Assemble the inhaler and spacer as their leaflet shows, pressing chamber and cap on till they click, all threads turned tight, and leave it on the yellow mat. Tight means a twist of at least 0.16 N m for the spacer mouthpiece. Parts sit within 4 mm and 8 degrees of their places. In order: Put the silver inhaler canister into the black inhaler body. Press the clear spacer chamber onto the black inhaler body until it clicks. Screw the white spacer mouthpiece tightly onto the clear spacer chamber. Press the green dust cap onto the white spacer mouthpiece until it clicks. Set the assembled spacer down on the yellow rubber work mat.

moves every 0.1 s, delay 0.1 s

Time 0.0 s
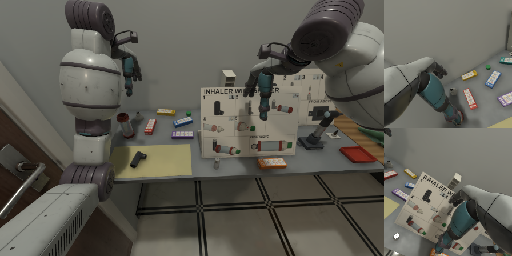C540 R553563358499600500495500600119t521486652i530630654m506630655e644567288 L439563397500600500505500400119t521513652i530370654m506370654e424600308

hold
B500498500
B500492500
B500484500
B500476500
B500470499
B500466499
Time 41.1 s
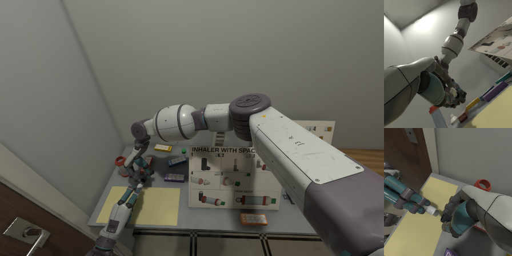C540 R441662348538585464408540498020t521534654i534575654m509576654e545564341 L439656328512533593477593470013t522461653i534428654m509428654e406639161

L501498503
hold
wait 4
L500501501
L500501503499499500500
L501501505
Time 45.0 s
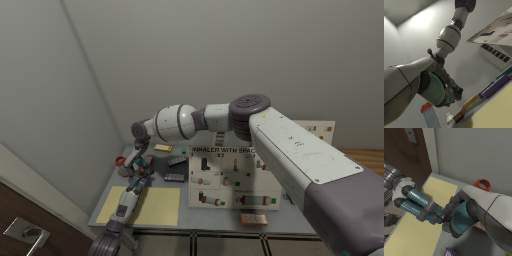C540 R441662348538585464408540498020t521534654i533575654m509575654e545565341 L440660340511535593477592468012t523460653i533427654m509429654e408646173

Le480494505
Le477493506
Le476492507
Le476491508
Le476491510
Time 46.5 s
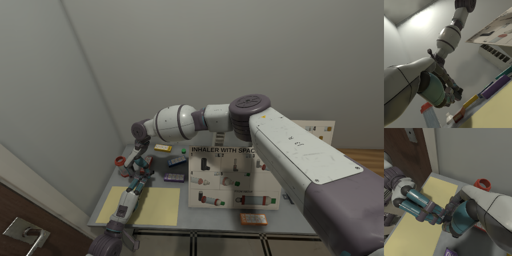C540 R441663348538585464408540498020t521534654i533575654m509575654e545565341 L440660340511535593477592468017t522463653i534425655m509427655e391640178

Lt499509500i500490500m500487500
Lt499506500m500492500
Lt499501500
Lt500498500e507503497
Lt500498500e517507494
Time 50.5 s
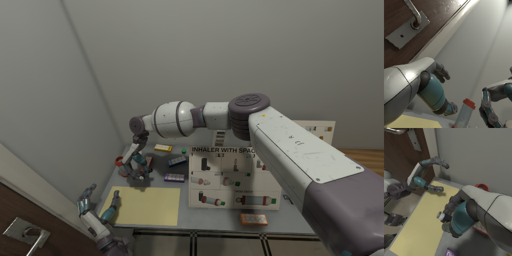C540 R440656348539583460409540493020t521534654i534575654m509575654e544564341 L404656330493501600583555505077t521491653i534394655m509394655e423649170

R499496499499499500500 L500508526491503481500e499505513
R499495501499499500500 L500508526490502481500e505507514
R499495500498499500500 L500508526490502482500e503507516
R500496500 L501509525490503482500e501507517
R500494500499500499500 L500507526491503482500e495506520
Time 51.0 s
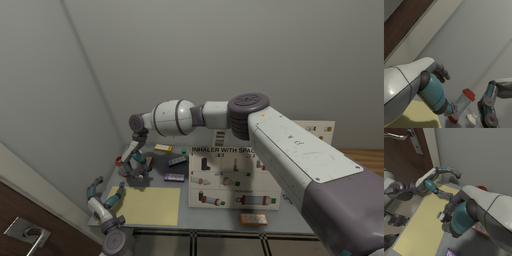C540 R440654348540582458409540491020t521534654i534575654m509575654e543564341 L404662343500517598597526495077t521491653i534394655m509393655e423653178

R499495500499500499500 L500507522492502484500e491505519
R499497499 L500506518493502487500
R500498500499500500500 L500505512495502491500
R500498500 L500502508497501494500
L501501504
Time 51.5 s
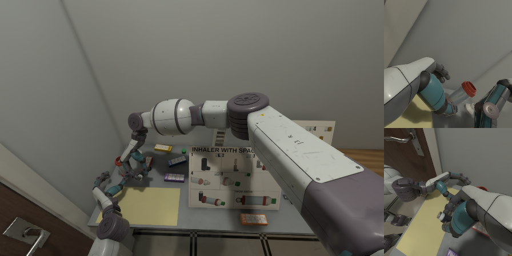C540 R440651347540581457409540490020t521534654i534575654m509575654e543563341 L404665352509526596599502490077t521491653i534394655m509393655e418654185

R500500499
hold
hold
hold
hold
hold
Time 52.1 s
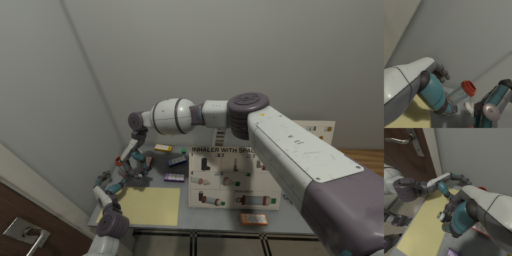C540 R440651347540581457409540490020t521534654i534575654m509575654e543563341 L404665353510527596599500490077t521491653i534394655m509393655e418654185

L501500508t500495500i500503500m500504500
L503501517500501500500t500494500i500505500m500505500
L504504526t500494500i500505500m500505500
L503508528t500495500i500505500m500505500
L503508525t500496500i500505500m500505500
L502506519t500496500i500505500m500506500
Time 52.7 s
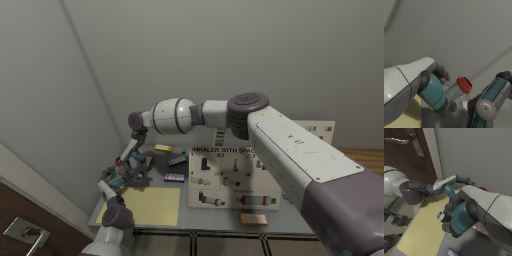C540 R440651347540581457409540490020t521534654i534575654m509575654e543563341 L406667363510527596599500489063t522484653i534400655m509400655e419657196

L501503510t500497500i500505500m500506500
Lt500496500i500505500m500506500
Lt500496500i500505500m500506500
L500499500t500496500i500505500m500506500
Lt500496500i500505500m500506500
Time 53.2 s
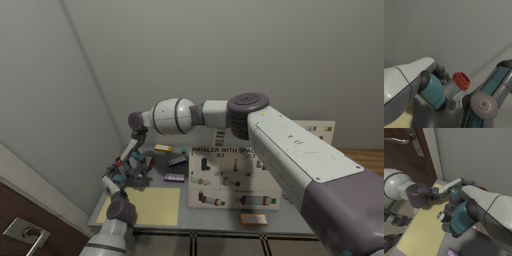C540 R440651347540581457409540490020t521534654i534575654m509575654e543563341 L406668367510527596599500489049t522478653i534408655m509410655e419657199

Lt500496500i500505500m500506500
Lt500501500i500505500m500501500
Li500505500m500500499
Lt500492499i500503499m500505498
Lt501476495i499508497m499512496
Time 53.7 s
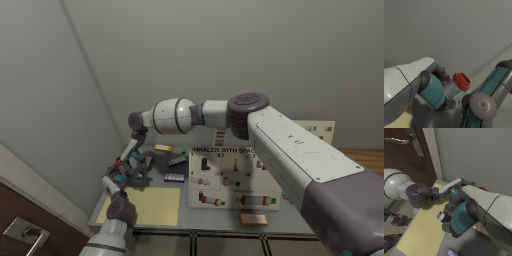C540 R440651347540581457409540490020t521534654i534575654m509575654e543563341 L406668367510527596599500489045t522479653i534414655m509413655e419657199

Lt503462490i498515496m499517494
Lt504460488i498518495m499519493
hold
Lm499520493
hold
R500499500 L501493500
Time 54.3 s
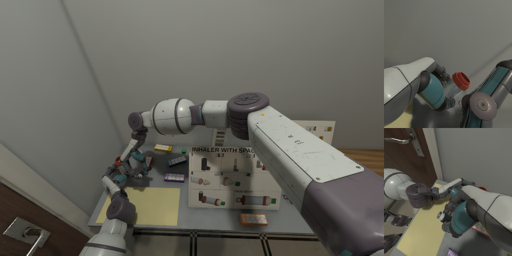C540 R440651347540581457409540490020t521534654i534575654m509575654e543563341 L406668367510527596599500489040t522475653i534414654m509414654e419657199

R499498501 L502482500499500501500
R498493503499499501500 L504474500498501503500
R497488505 L507475499497501506500
R495482507498499502500t507540484 L512481499496502509500
R493476510497498502500e492492500 L518487499494503511500
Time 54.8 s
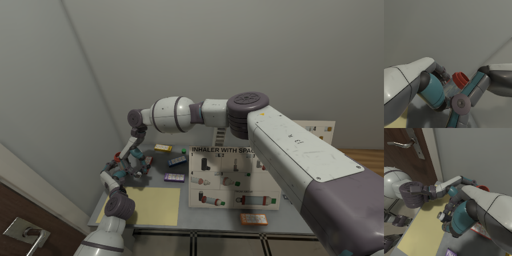C540 R438647349540581456408539489020t521534654i534575654m509575654e542562341 L409658367509532594599507488040t522475653i534414654m509414655e415656200

R491470513496498503500e489490500 L521491499493504514500
R490466515496498503500e487489500 L523494499492504516500
R490466514496497503500 L524496499492504517500
R489465514496497503500e485500498 L525496499492504516500
R490464515496498503500e484503497 L525496499492505516500
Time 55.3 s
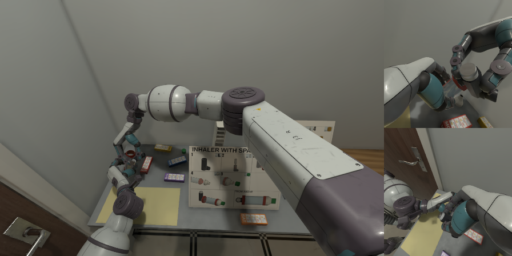C540 R433630356537580452407532482020t522535653i534576654m509575654e536559341 L420656366504547588593531479040t522475653i534414654m509414655e411656204

R490465515496498503500e482498498 L525497499492505517500
R490467513496497503500t504539485i496480493e479492498 L525496500492504517500
R490471511496497503500e479492497 L525494500492504517500
R492478507495497503500e482495497 L524489500493503517500
R494487503496498502500e487499497 L523486500493502517500
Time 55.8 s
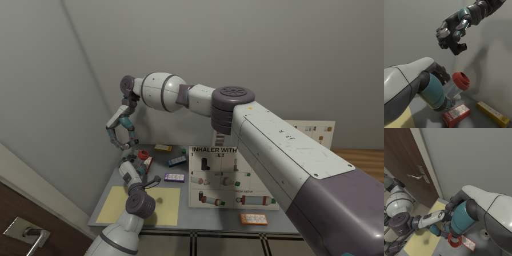C540 R428614362534578448406525476020t522535653i533576655m509575654e527556339 L433653365494558581578554468040t522475653i534414654m509414655e410656209

R496498496496498502500e492505498 L523483501494501517500
R497502493496498503500 L522477502495500518500
R498507490496497503500 L522477502496499519500
R498511488495497503500 L521477502496499519500
R498510488496497503500 L521475502496499518500
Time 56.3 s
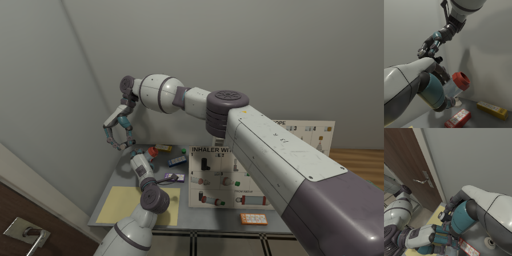C540 R426616358533576444406519470020t522535653i533576655m509575654e525561338 L443643366473560575557573462040t522475653i534414654m509414654e414658218

R498511488496498503500 L520475502495499518500
R498512488496498503500 L520476502496499518500
R499511489496498503500 L519477502496499518500
R499509490496498503500 L516479501496499517500
R498509490496498503500 L512481499497499515500
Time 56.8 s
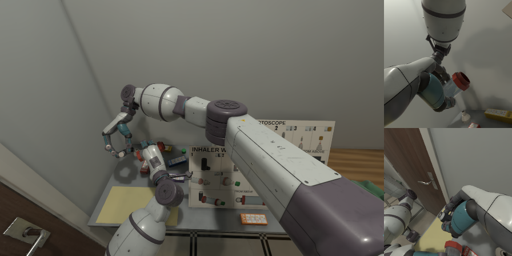C540 R426621352531574440407511466020t522535653i533576655m509575654e525568337 L451631366453554570533584457040t522475653i534414654m509414654e419659228

R498507492t503539485i498480492 L505486497498500511500
R499505495498499501500 L497491496498500507500
R500501498 L492496496499500504500
L492499497
L494501498
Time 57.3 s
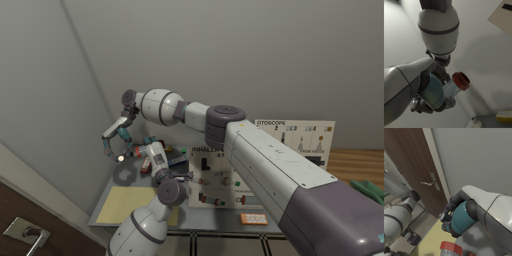C540 R425623350531572438407508464020t521535653i534575655m509576654e525570336 L450626364447550568523586455040t522475653i534414654m509414654e416658229

R500500500
hold
hold
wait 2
L499500500
L497500499
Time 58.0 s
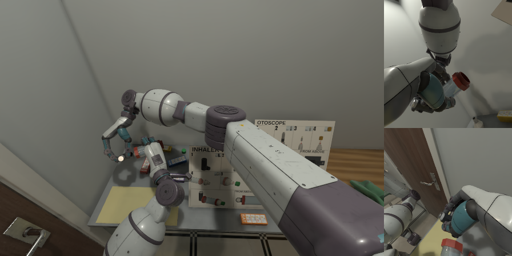C540 R425623350531572438407508464020t521535653i534575655m509576654e525570336 L450626364447550568523586455040t522475653i534414654m509414654e416658229

L495500499500501500500
L495501499
L494501499
L495500498
L495500498
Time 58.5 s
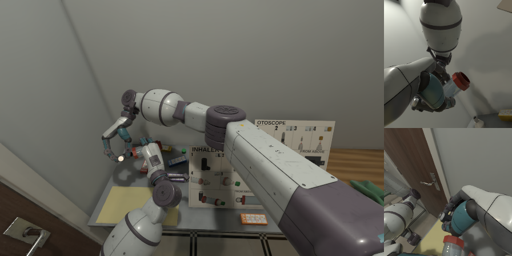C540 R425623350531572438407508464020t521535653i534575655m509576654e525570336 L447627364447550569523586455040t522475653i534414654m509414654e413657227

L495500498
L495500499
L495500498
L495500498
Rt502539485 L495500498
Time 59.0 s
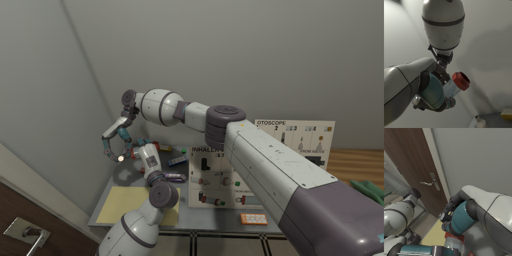C540 R425623350531572438407508464020t521535653i534575655m509576654e525570336 L445627363447550569523586455040t522475653i534414654m509415655e411656226

L495500498
L495501498
L495501498
Lt502462488m499520492
hold
